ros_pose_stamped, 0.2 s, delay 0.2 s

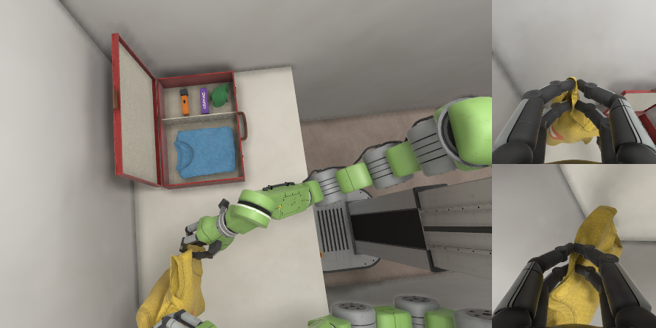R 670 -41 402, 69 28 -67, -70 50 -51, 0, tips 19 -5 147, 18 5 147, -18 7 145, -18 -8 146. L 709 103 615, 87 -21 -45, -15 -97 16, 0, tips 19 9 145, 18 -6 143, -18 -8 144, -18 7 144. Base. Camera 515 -77 1257, -2 -19 -98, -99 12 -1
right_pose: {position: {x: 0.6700, y: -0.0412, z: 0.4018}, orientation: {x: -0.496, y: 0.767, z: -0.077, w: 0.399}}
right_gripper: {position: 0.0000}
right_thumb: {thumb_x: 0.0189, thumb_y: -0.0048, thumb_z: 0.1469}
right_index: {index_x: 0.0184, index_y: 0.0046, index_z: 0.1475}
right_middle: {middle_x: -0.0184, middle_y: 0.0066, middle_z: 0.1455}
right_ring: {ring_x: -0.0184, ring_y: -0.0079, ring_z: 0.1455}
left_pose: {position: {x: 0.7095, y: 0.1032, z: 0.6151}, orientation: {x: 0.851, y: -0.025, z: 0.512, w: 0.110}}
left_gripper: {position: 0.0000}
left_thumb: {thumb_x: 0.0187, thumb_y: 0.0091, thumb_z: 0.1450}
left_index: {index_x: 0.0184, index_y: -0.0063, index_z: 0.1435}
left_middle: {middle_x: -0.0184, middle_y: -0.0077, middle_z: 0.1439}
left_ring: {ring_x: -0.0184, ring_y: 0.0069, ring_z: 0.1443}
base: {forward: 0.0000, left: 0.0000, turn_left: 0.000}

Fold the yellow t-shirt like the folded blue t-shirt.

right_pose: {position: {x: 0.6800, y: -0.0649, z: 0.4210}, orientation: {x: -0.524, y: 0.748, z: -0.119, w: 0.389}}
right_thumb: {thumb_x: 0.0188, thumb_y: 0.0192, thumb_z: 0.1325}
right_index: {index_x: 0.0184, index_y: -0.0299, index_z: 0.1238}
right_middle: {middle_x: -0.0184, middle_y: -0.0227, middle_z: 0.1267}
right_ring: {ring_x: -0.0184, ring_y: 0.0225, ring_z: 0.1277}
left_pose: {position: {x: 0.7146, y: 0.1139, z: 0.6065}, orientation: {x: 0.850, y: 0.099, z: 0.494, w: 0.154}}
left_thumb: {thumb_x: 0.0185, thumb_y: -0.0097, thumb_z: 0.1348}
left_index: {index_x: 0.0184, index_y: 0.0176, index_z: 0.1294}
left_middle: {middle_x: -0.0184, middle_y: 0.0178, middle_z: 0.1290}
left_ring: {ring_x: -0.0184, ring_y: -0.0186, ring_z: 0.1296}
base: {forward: 0.0000, left: -0.0002, turn_left: 0.000}
